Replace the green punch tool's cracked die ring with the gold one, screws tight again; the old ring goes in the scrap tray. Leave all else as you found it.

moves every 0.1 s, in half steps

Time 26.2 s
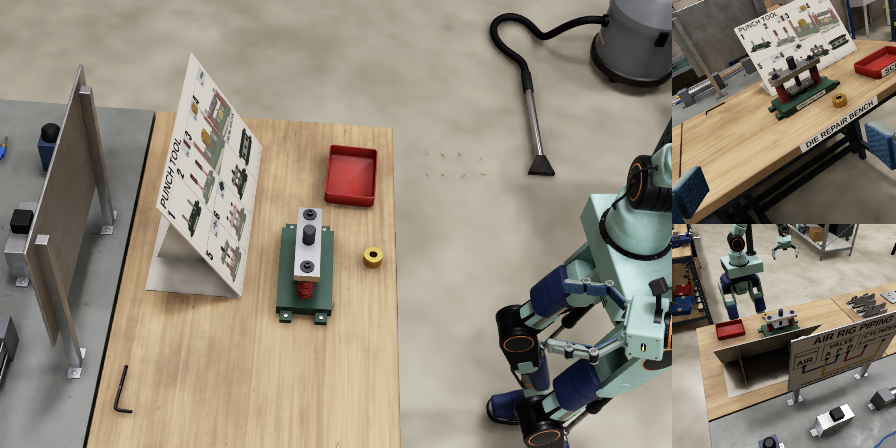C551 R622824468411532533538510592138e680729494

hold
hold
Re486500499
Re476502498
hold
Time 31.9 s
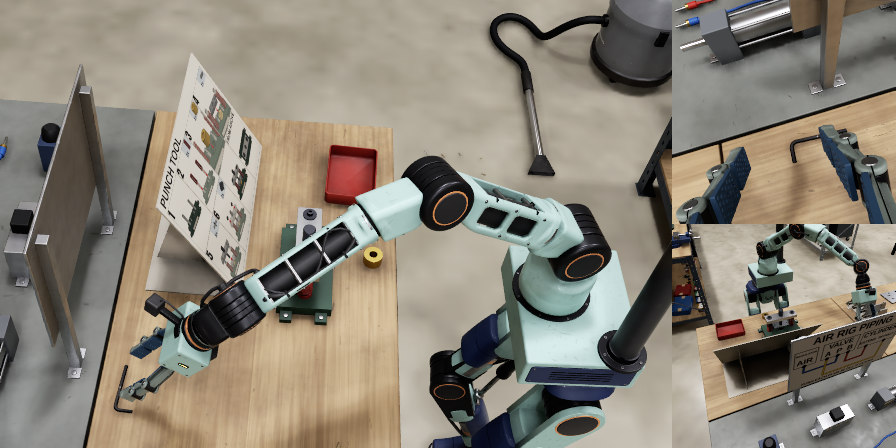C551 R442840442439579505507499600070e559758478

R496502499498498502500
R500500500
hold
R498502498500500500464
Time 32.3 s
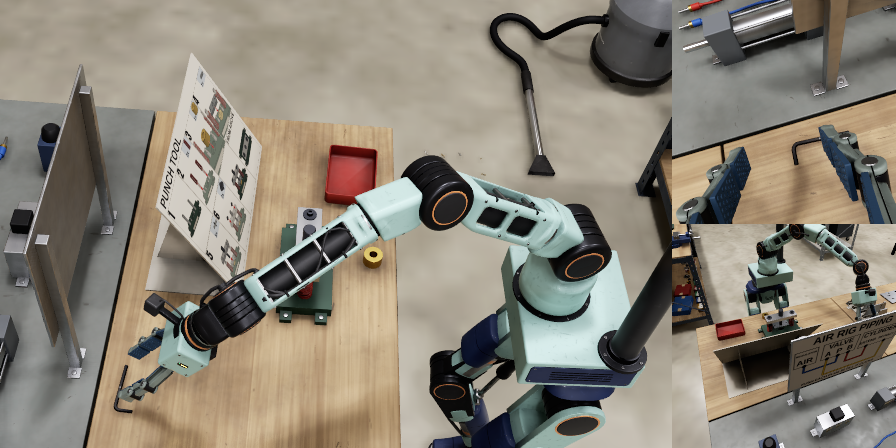C551 R441840442438579504506499600070e559759478

R496518499
R494536501500502500500
R490556502
R486562500498502500500
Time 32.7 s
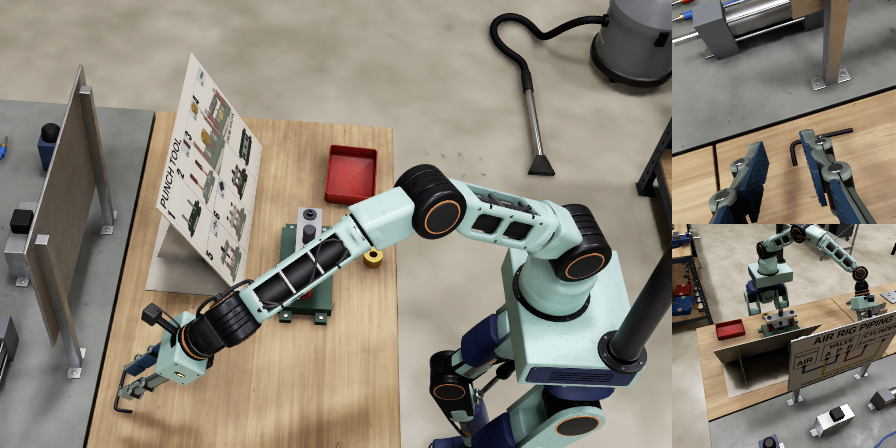C551 R440849442439579505507500600034e557762477

R488562500498504500500
R488552500
R492538499
R494528503
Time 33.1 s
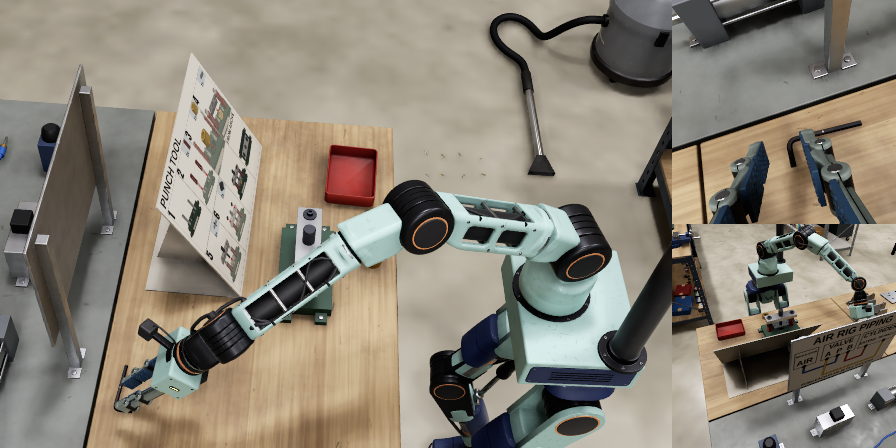C551 R437859442439579505509500600034e553769475

R498514502
R500504500
hold
hold
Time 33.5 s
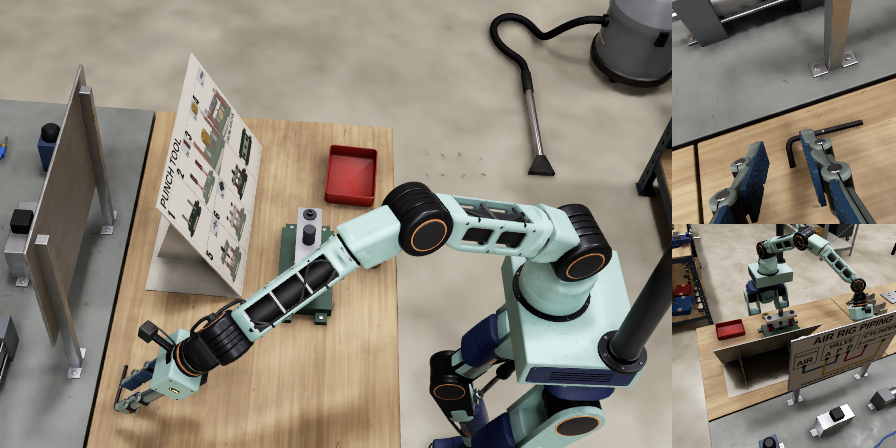C551 R437860442439579505509500600034e553770474

R494516501500502500484
R490532500
R488540500
R490534500502500500500
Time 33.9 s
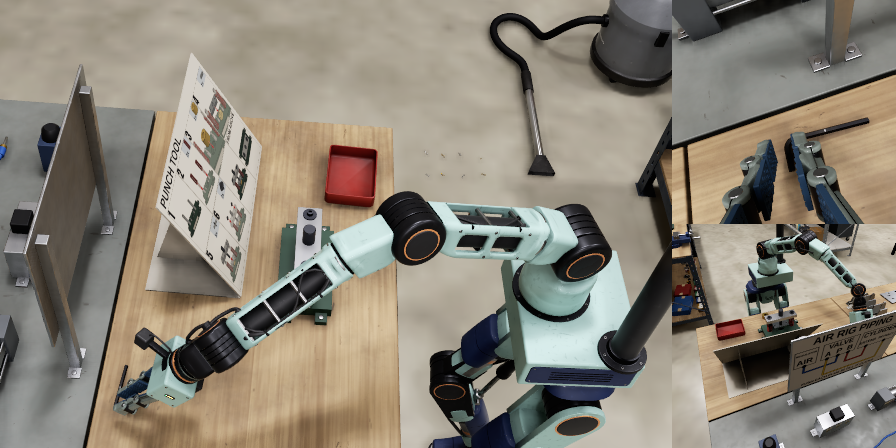C551 R435867442439579506510500600018e551775473

R492528501
R494522499500500500500
R494520501
R494516501
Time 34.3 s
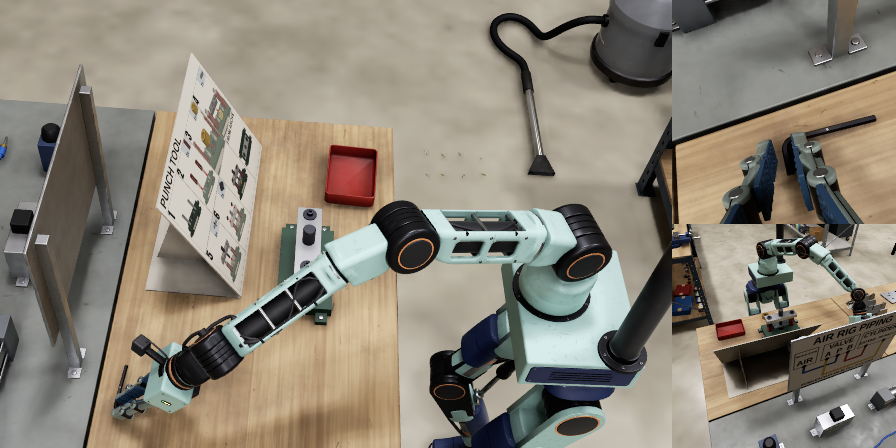C551 R434871442439579506510500600018e549780472

hold
R500504500
hold
hold
R500506500
hold
R500508500
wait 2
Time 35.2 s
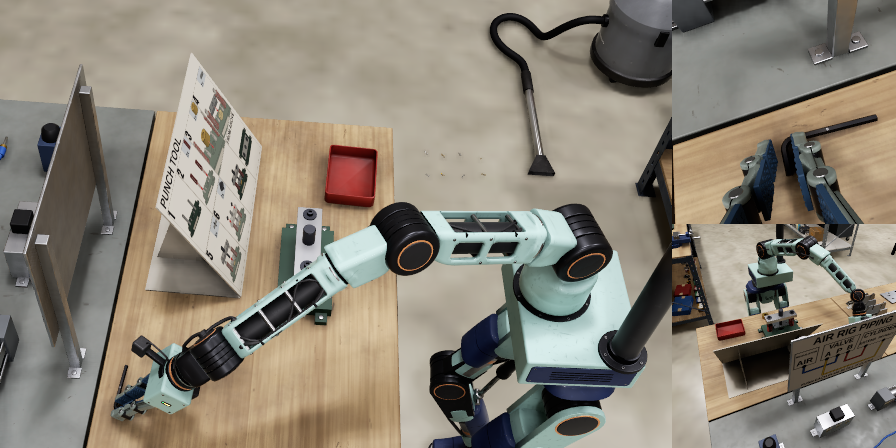C551 R434872443439579506510500600018e549781472

R500506498
R498504498500500498491
R500504500500500500491
R500504500500500500491
R500502498500500500487
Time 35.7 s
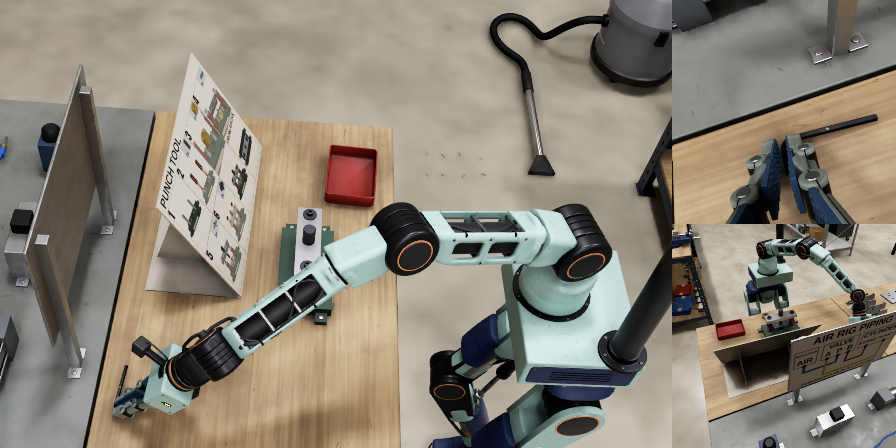C551 R434872442439579506510499600008e549781472

hold
hold
hold
hold
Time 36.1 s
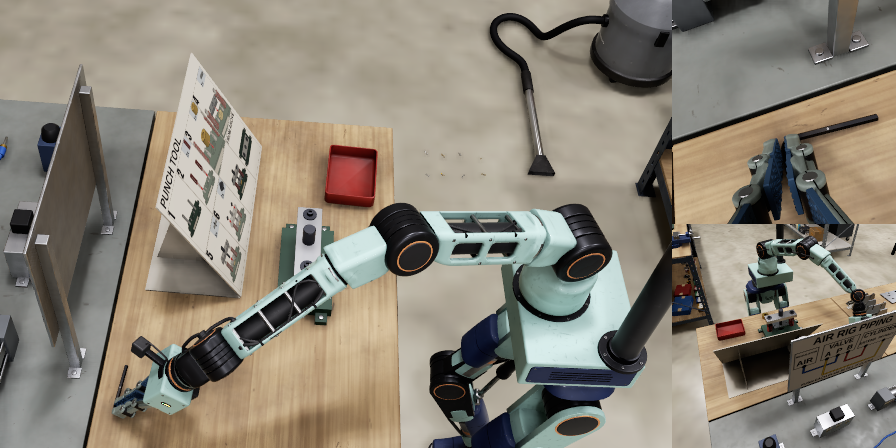C551 R434872442439579506510500600006e549781472

R500484500
R502464502
R513452504500502500500
R528450508500504498500
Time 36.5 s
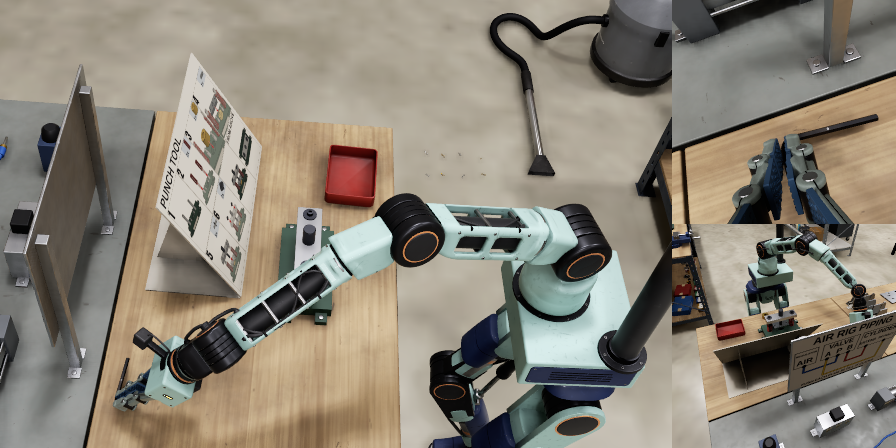C551 R436865443439579507511500599006e551776473

R545440513500506498500
R560430518500510498500
R576430518502514498500
R587438514502516498500
